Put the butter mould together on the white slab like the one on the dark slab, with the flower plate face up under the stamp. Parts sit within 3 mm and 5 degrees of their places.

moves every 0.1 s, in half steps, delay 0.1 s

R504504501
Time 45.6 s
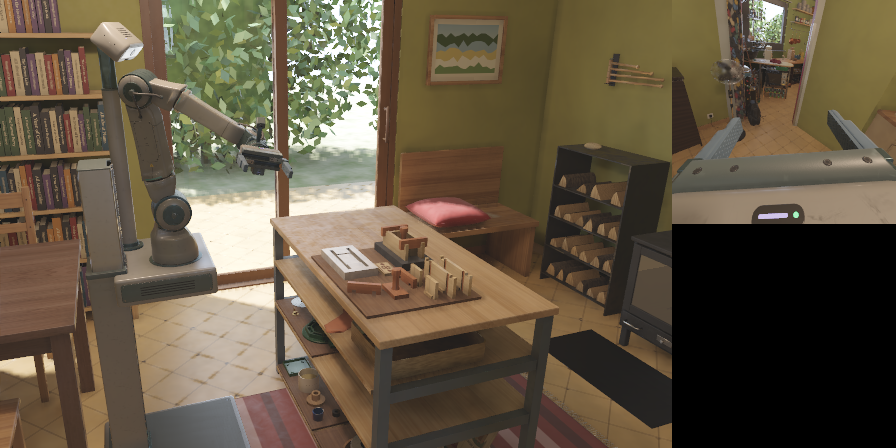C518 R463587621532512406409478466110e370542681

B500500498
B501500492
B502500483
B503500474
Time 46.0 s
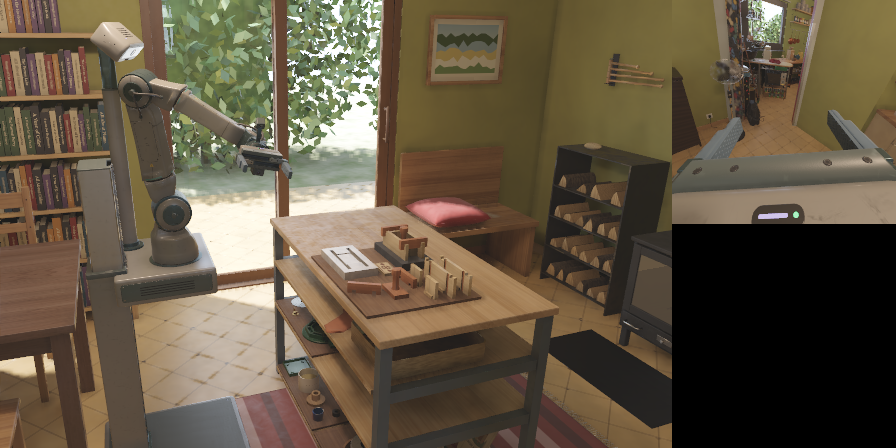C518 R463587620531513406408479467110e370542681

R504502499 B503500466
B504500459
R502502498 B505500451
B506500445
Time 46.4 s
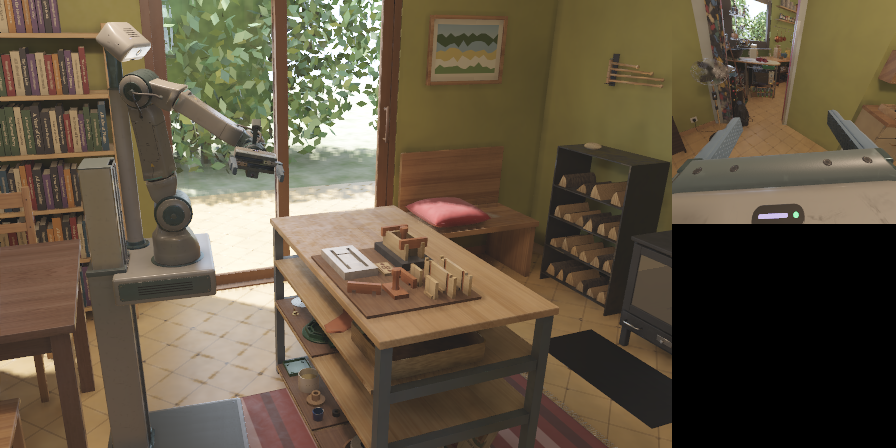C518 R457587611521512403405479476110e371542681

B507500439
B507500433
B508500427
B508500423
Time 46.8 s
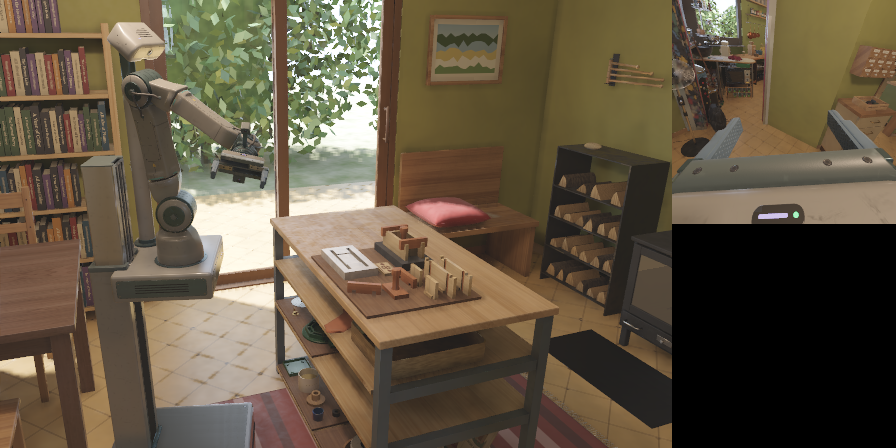C518 R443587595501512401402478496110e373543681

B509500419
R502502500 B510500413
B512499405
R506504497 B511499405
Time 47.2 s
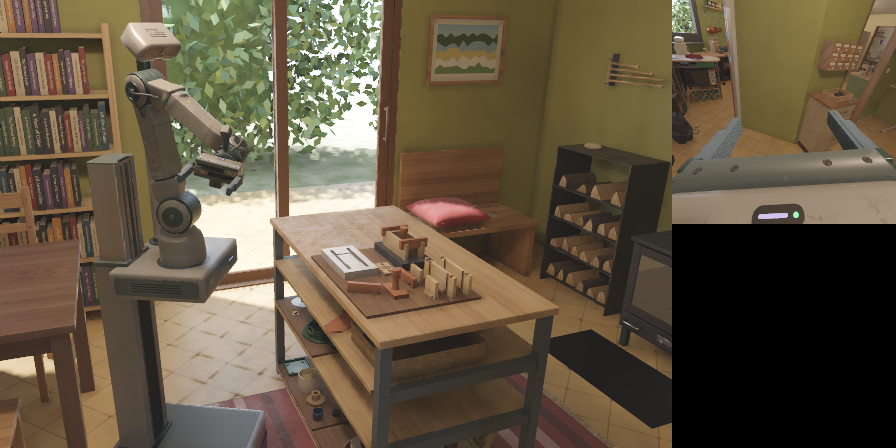C518 R426587583481512403404479516110e375543681

B509499409
B508499411
B508499412
B509499414
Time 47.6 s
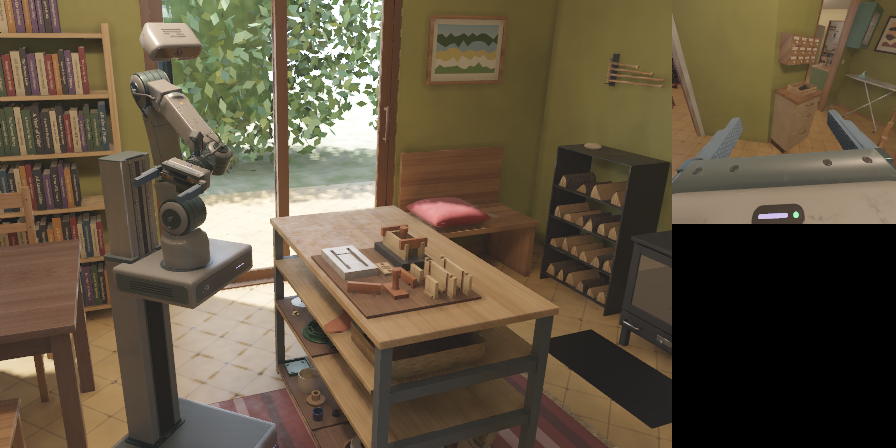C518 R402587571457513411411478540110e377543680

B509500418
B508500421
B507500425
B507500429
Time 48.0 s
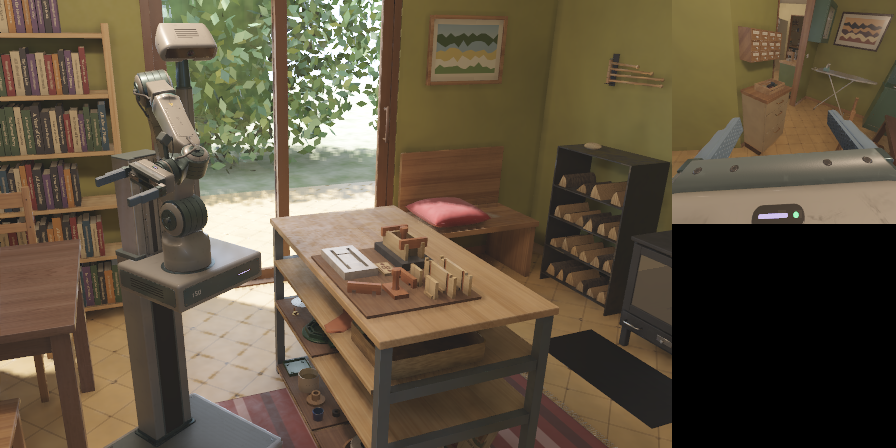C518 R378587567437513423423478559110e379543680

B507500436
R506502497 B507500442
R506502497 B506500448
B506500448
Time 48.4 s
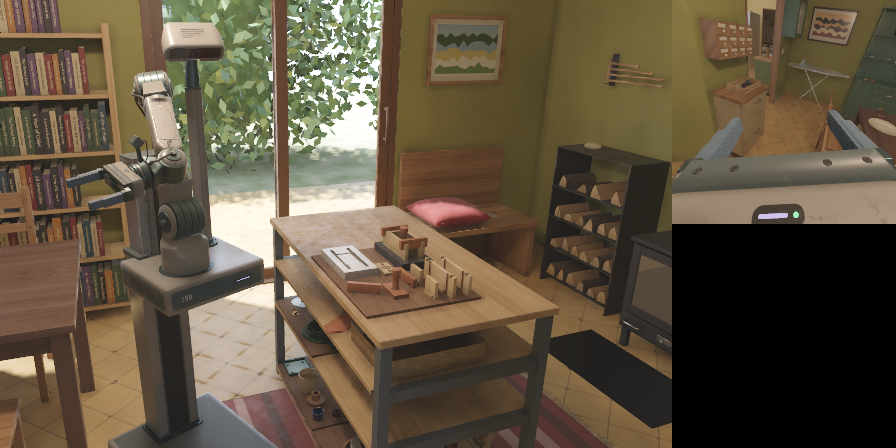C518 R360589563425514435433477571110e379543679

B504500460
B502500472
B502500481
R493508483 B502500489
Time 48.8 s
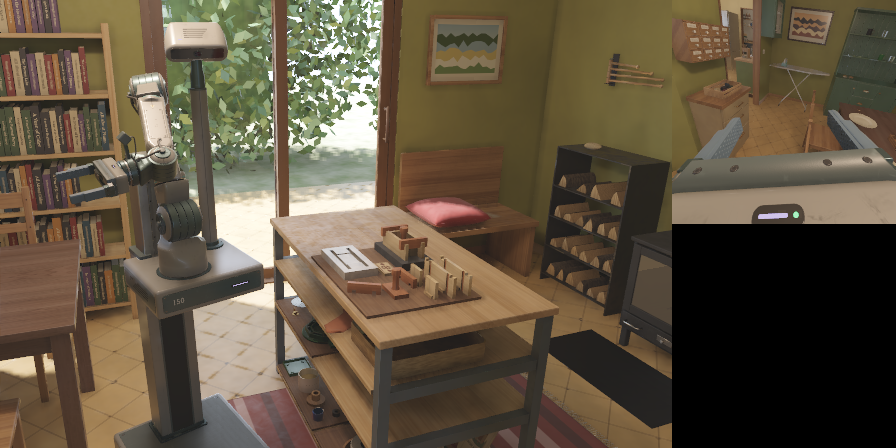C518 R351586572419512443442478579110e376545685

B503500496
B509500500
R514500502 B521501502
B534501501
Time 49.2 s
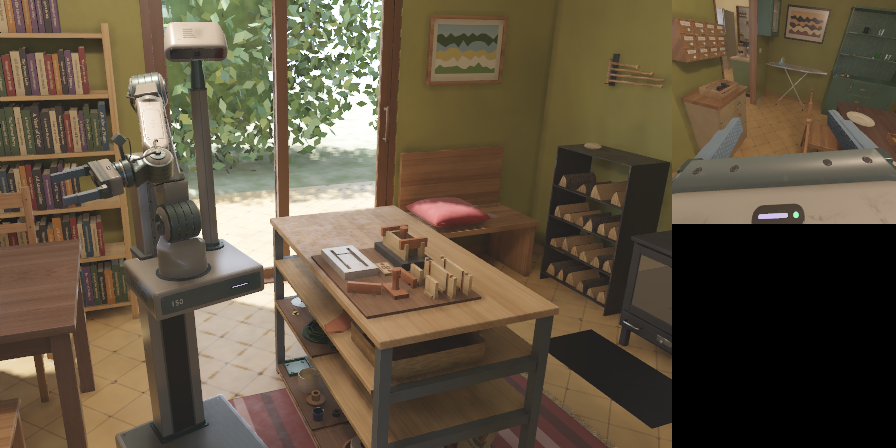C518 R349586569418512444443479579110e377544683

B546500497
B555500494
B561500497
B565500499
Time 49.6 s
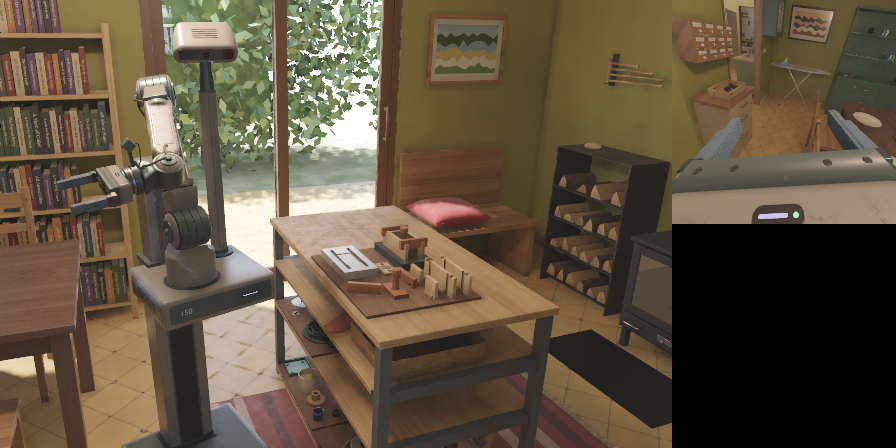C518 R361587552418512444443478579110e388544669

B567500499
B566500499
B563500499
B556500499
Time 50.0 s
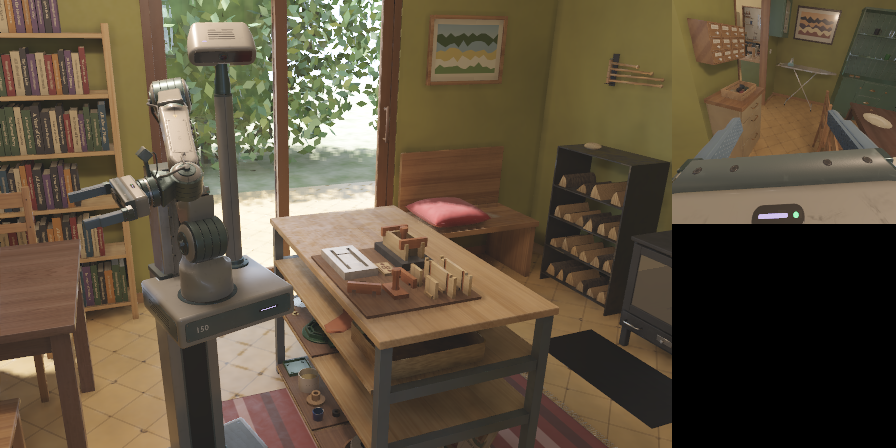C518 R377587529418512444443478579110e404544646

B548500499
B537500500
B526500499
B512500500
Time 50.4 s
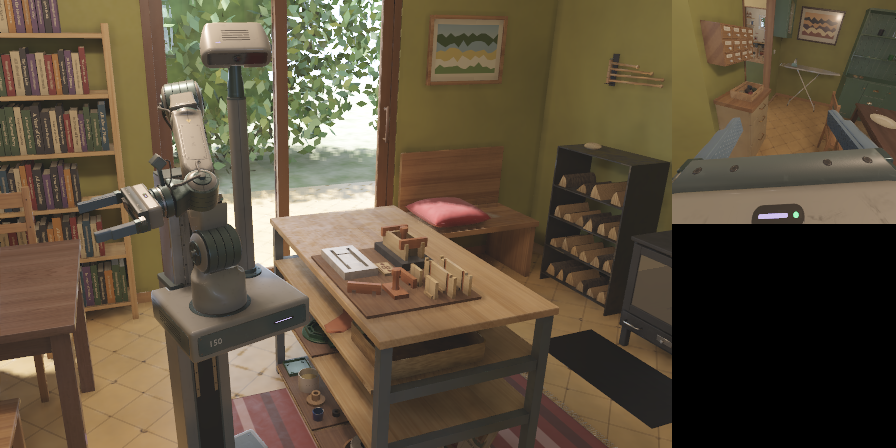C518 R389587513418512445443478579110e417544627

B503500503
B500500510
B502500519
B505500529
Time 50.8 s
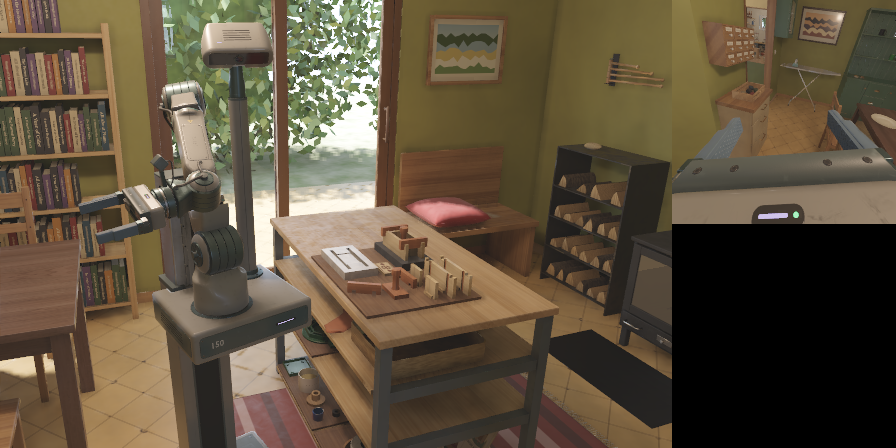C518 R390587513418512444442478579110e418544627

B506500536
R508502501 B507500543
B508500549
B509500555
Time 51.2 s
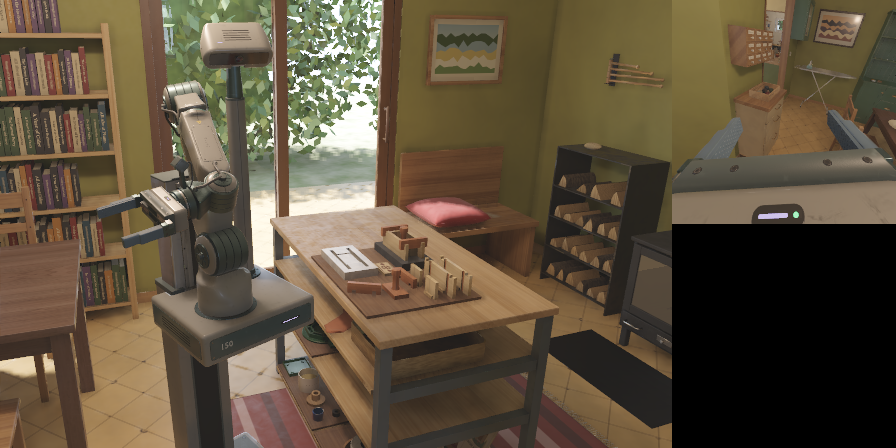C518 R406587506426512434433478571110e419544623

B510500561
B511500567
B512501576
R523514476 B512501583
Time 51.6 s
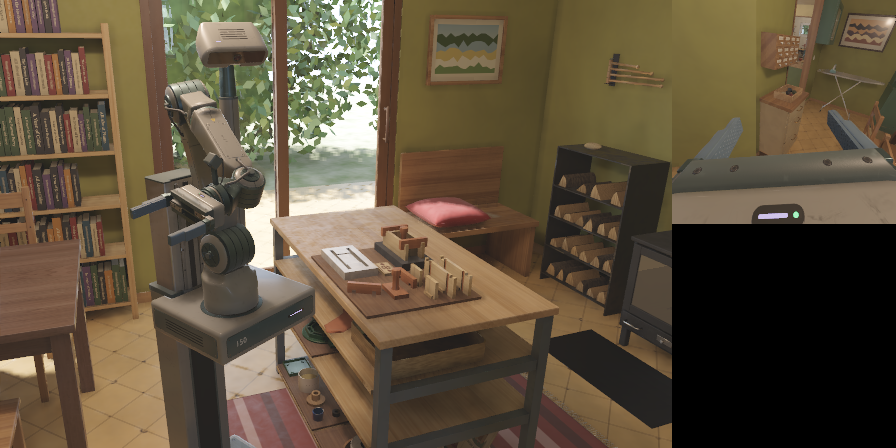C518 R424585506437512423423480560110e422544619

B513501581
B514501582
B513501586
B512501587
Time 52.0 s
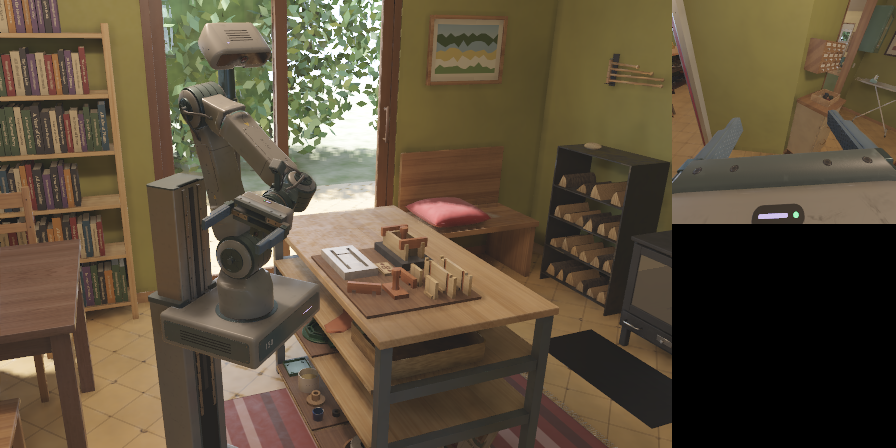C518 R462587501457512410411478539110e428544613

B513501587
R514504500 B514501587
B515501586
B514501584
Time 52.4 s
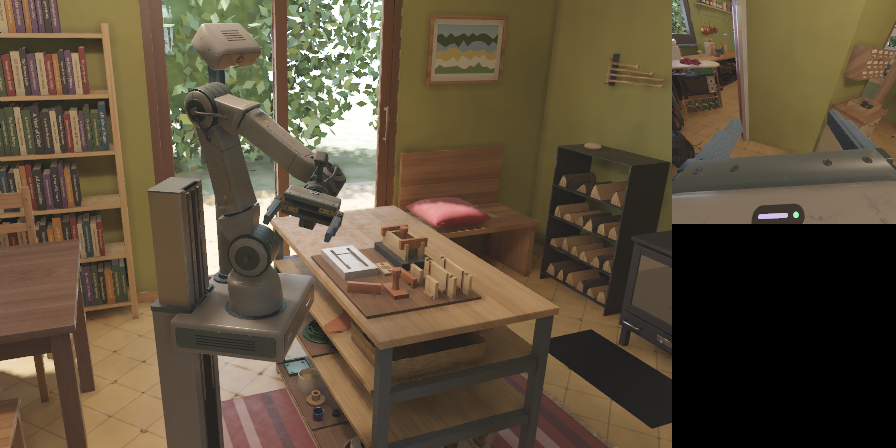C518 R493586511481512403404479516110e433544610

B514501582
B514502583
B513502577
B511502568
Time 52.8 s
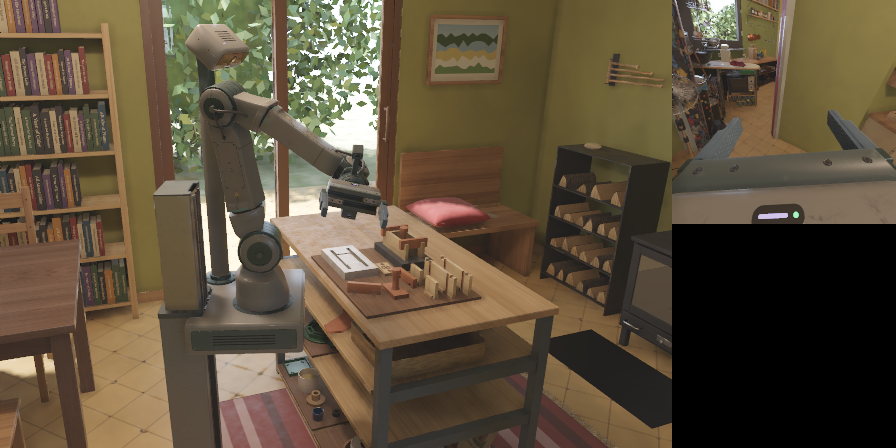C518 R520586527505512401402479493110e444543608

R515510482 B510502561
B509502556
B507502549
R504502499 B506502543
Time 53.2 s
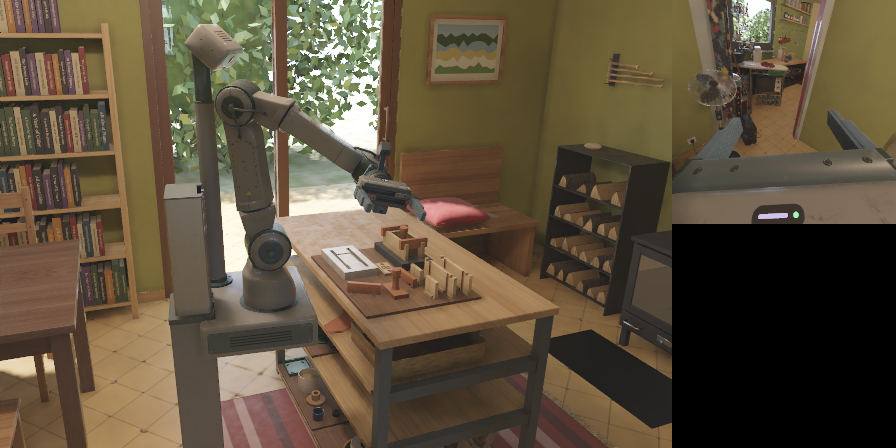C518 R540587540522512403405478476110e454542609

B505502535
B504502528
R502502502 B503501520
B502501513
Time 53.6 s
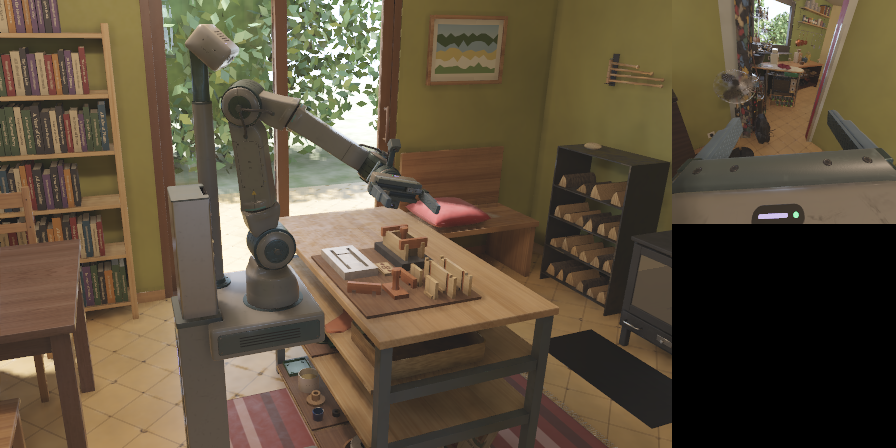C518 R549587550531512406408478466110e456542610

R502502498
hold
hold
hold
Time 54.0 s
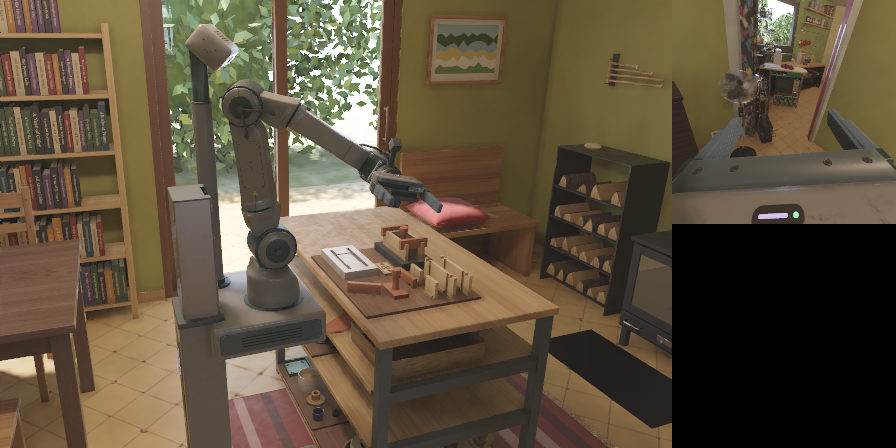C518 R550587551533512406409478465110e456542610

hold
R505504503 B500500500
R511502508498498500500
R528500524498494500500
R549498545496488503500
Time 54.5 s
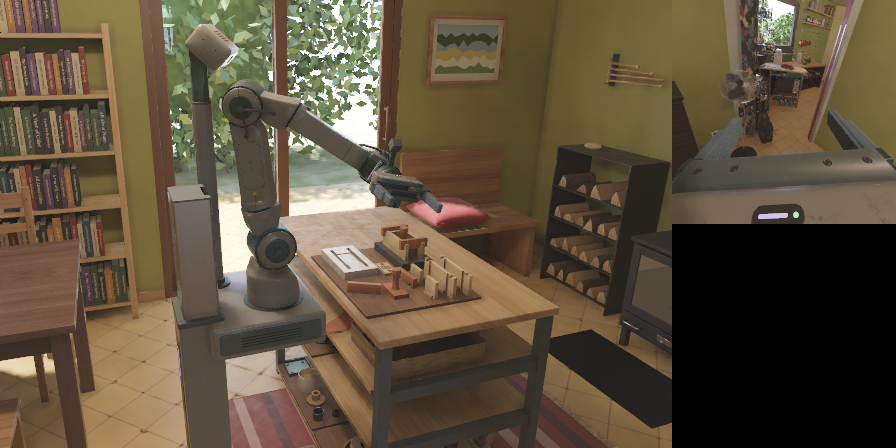C518 R551587551533512407409478465110e457542610

R571500568494482503500
R591502594493476505500
R605510622493468507500e517498520
R613522649493462507500e526498526
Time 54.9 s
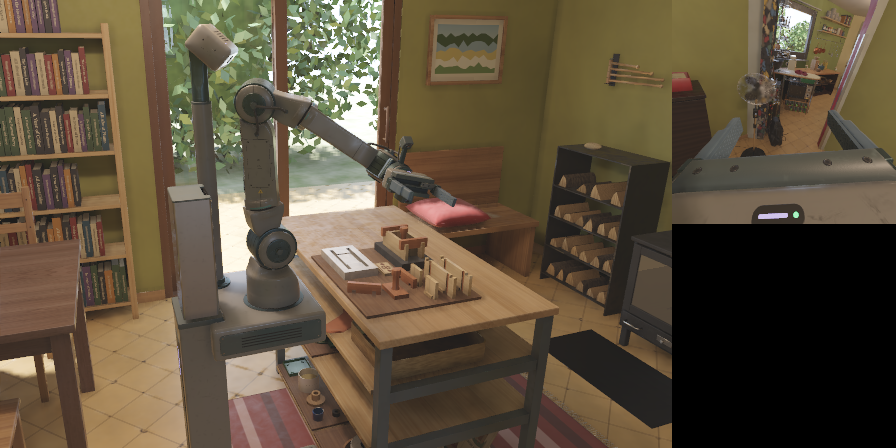C518 R564587565544510411414475455110e465542614

R613540675493458509500e535500529
R613558702496454513500
R602578725500450514500
R581598745503448518500
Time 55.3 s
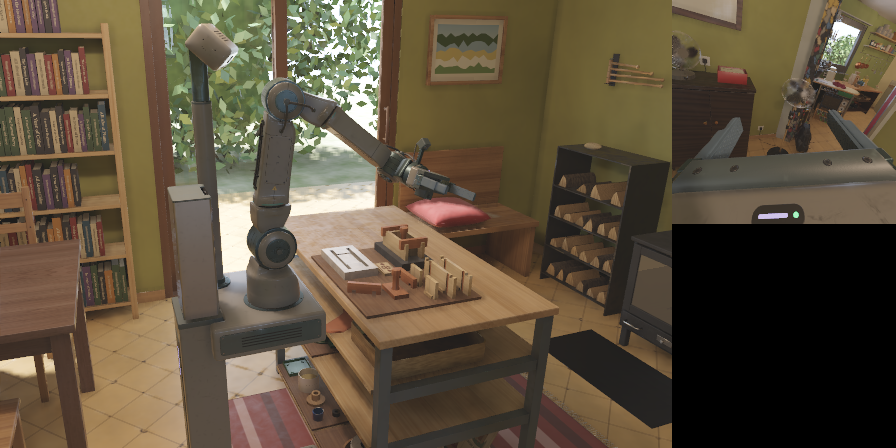C518 R586594600567511427433467433110e481542624

R554616757507446521500e553518543
R527630761510446525500e555522540
R495638755514448526500e553526543
R465642752517450530500e546530548
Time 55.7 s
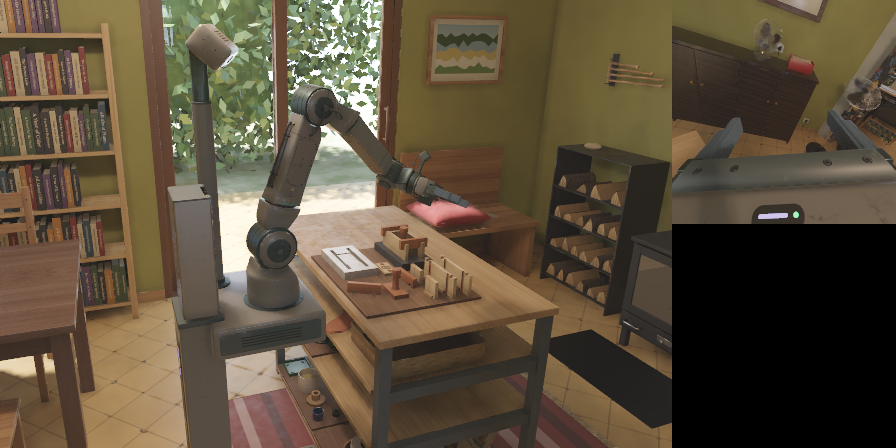C518 R598617652587525456467464413110e499548637

R436636740519454534500e541532544
R415626719521458533500e536532541
R399612695523462533500e530530538
R392598672521466533500e523528533
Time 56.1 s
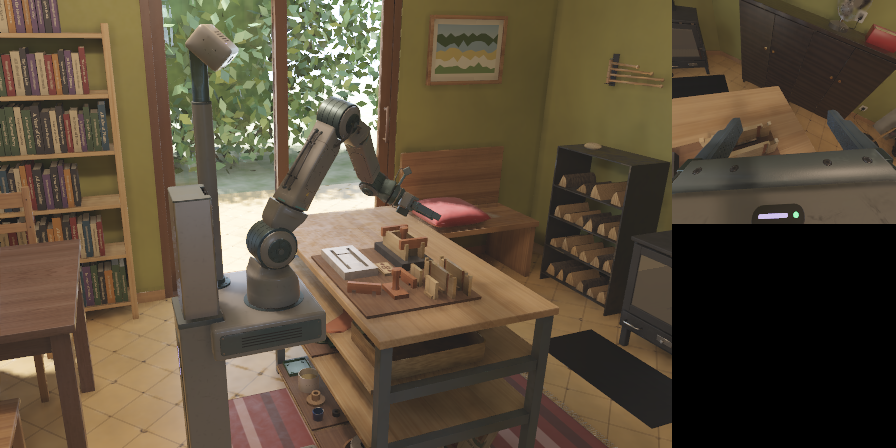C518 R583648707586550494507475403110e517562652

R392578645519472532500e518526528
R398562618517476530500e513522522
R411546594516482526500e509514517
R430532571513486520500e502508512
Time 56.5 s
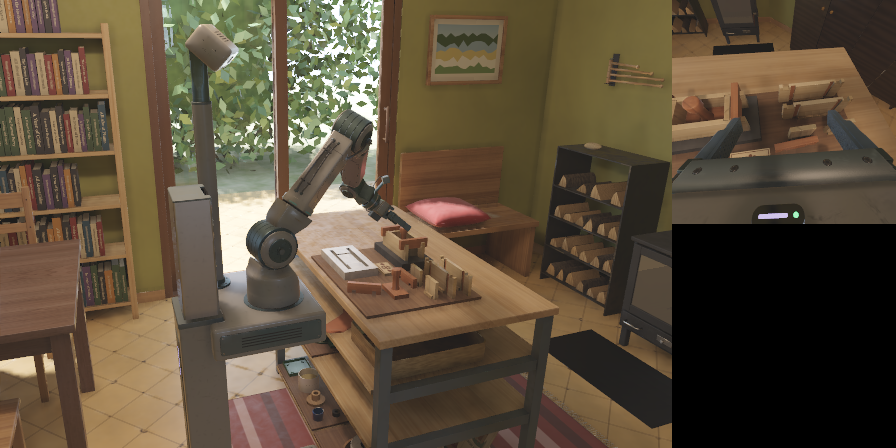C518 R561663735573567516529492405110e524571659

R451522550508490515500e495500507
R472514528505494509500e490492501
R490508512e485486496
Re483482494
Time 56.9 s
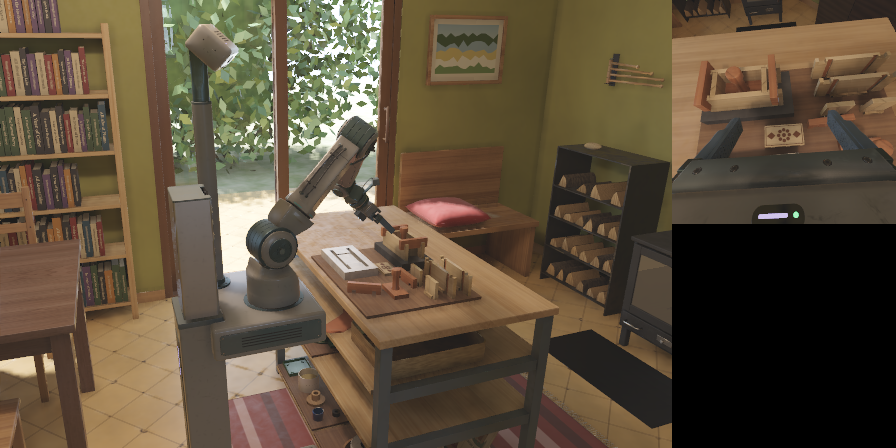C518 R551666744565572524535500406110e526573661

R502502502
hold
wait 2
R504504501
R505506503
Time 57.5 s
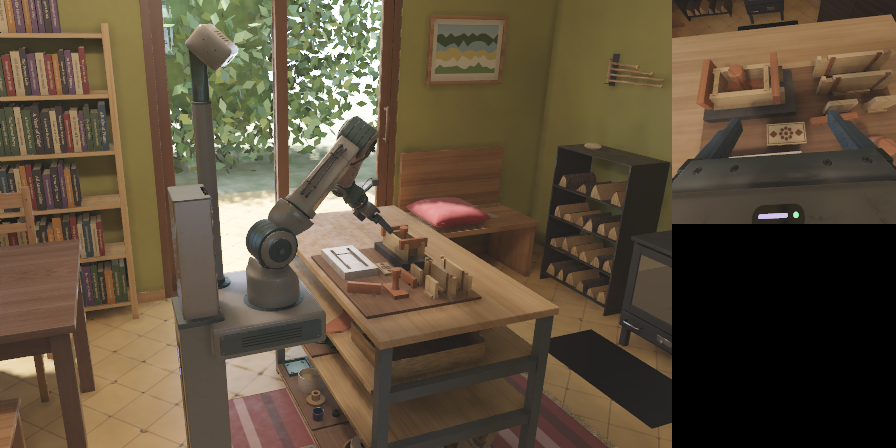C518 R551666744565572524535500406110e526573661

hold
hold
hold
R505526503
R507552505
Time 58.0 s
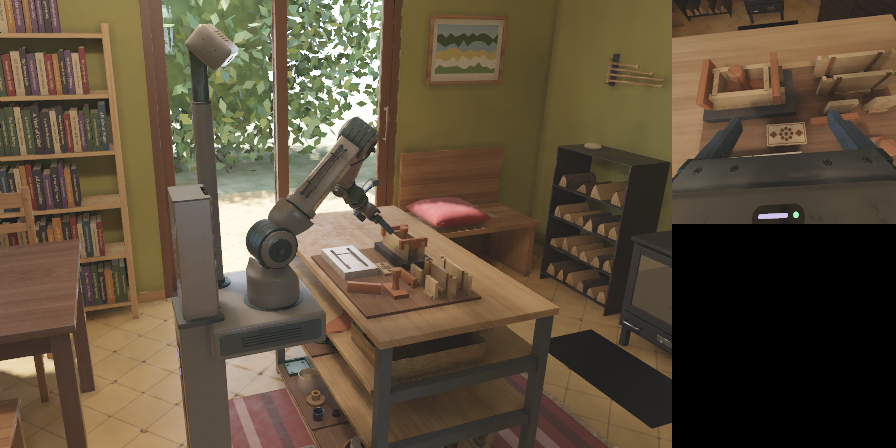C518 R551666744565572524535500406110e526574661

R509576509
R509584509e512536529
R507590507e514540528
R505588503e512540527
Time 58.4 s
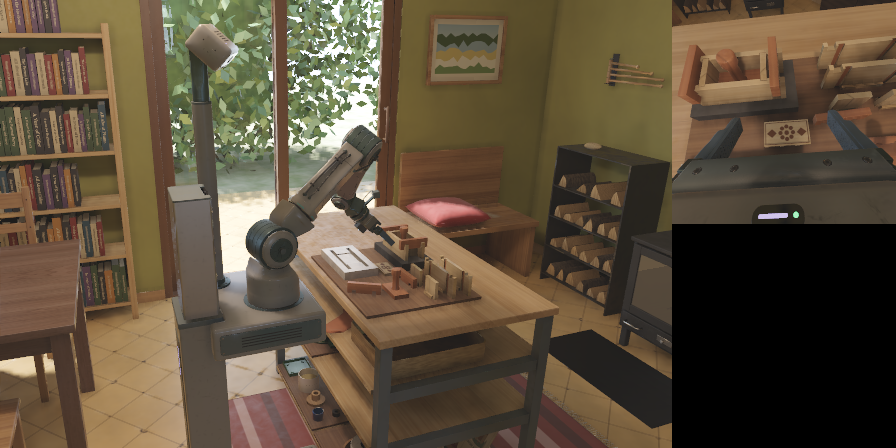C518 R552680745565572524535500406110e530582667

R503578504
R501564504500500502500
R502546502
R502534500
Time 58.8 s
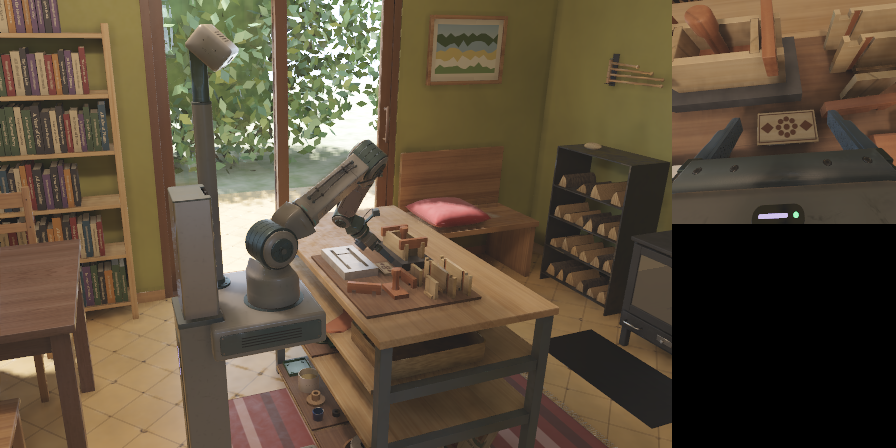C518 R553696745565572524534500406110e534593673

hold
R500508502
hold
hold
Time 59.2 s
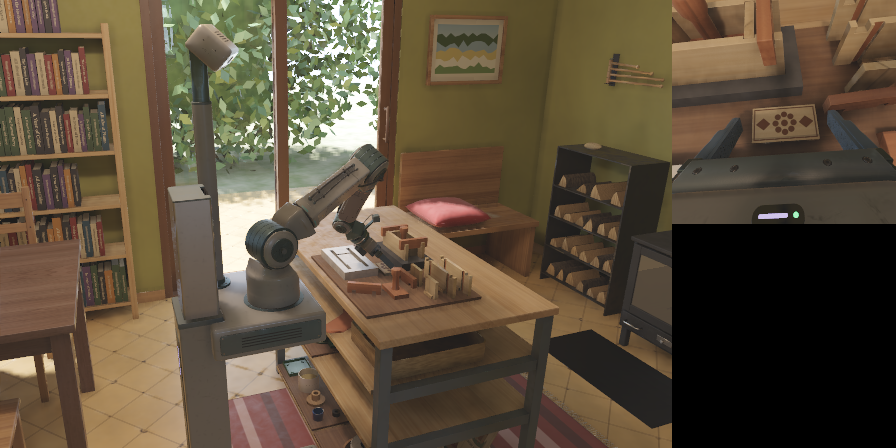C518 R553700745565572524534501406110e534595674

hold
R505504519
R506506538
R504506540
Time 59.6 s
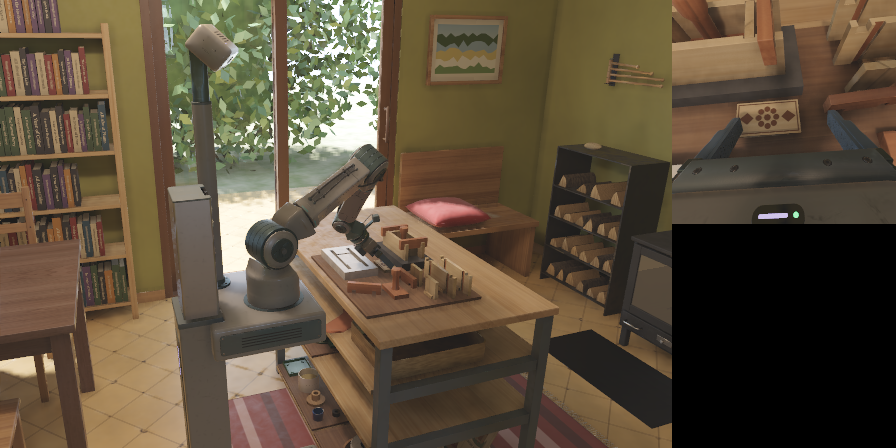C518 R553700746565572524534501406110e534596675

R504504530
R504502516
R503504508
hold
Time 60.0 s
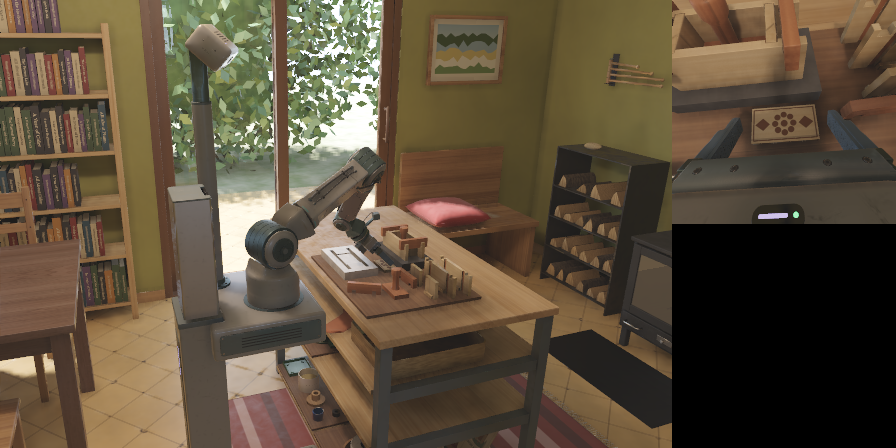C518 R553700752565573524534500406110e533599678

hold
R502514502
R502526502
R500530502
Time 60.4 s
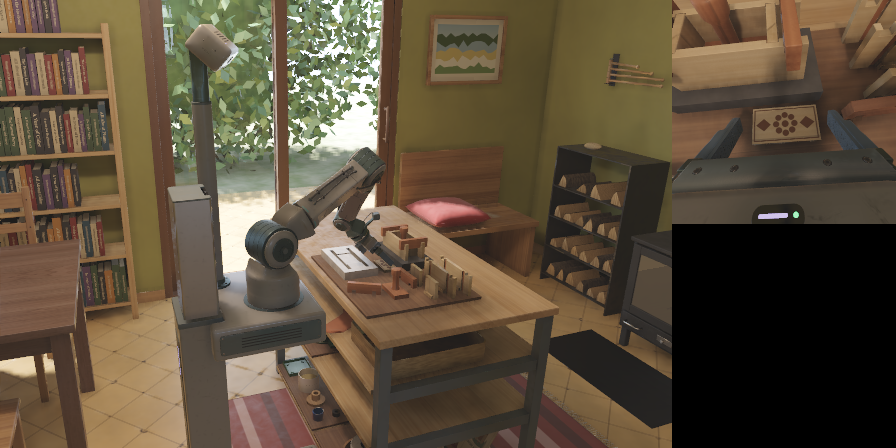C518 R553701753565572524534500406110e533599678

R500526502e498500502
R500520502
R502514502
R502508502
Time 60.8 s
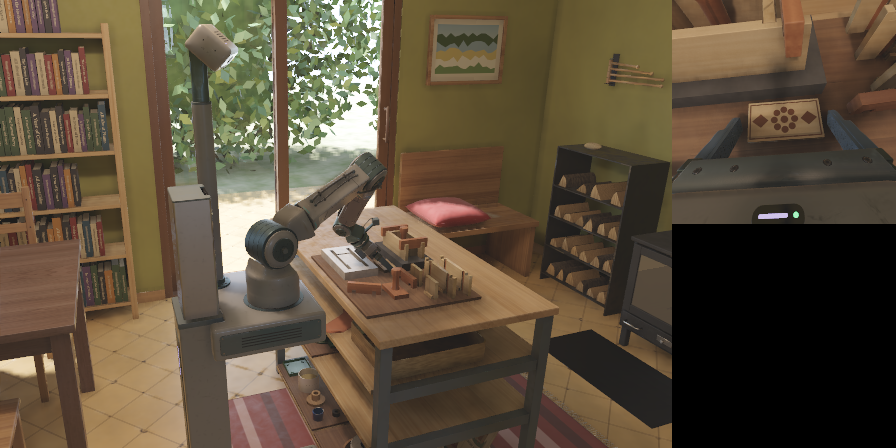C518 R553706752565573524534500406110e534603680

hold
hold
R502504502502500502460
R502504502502500502460
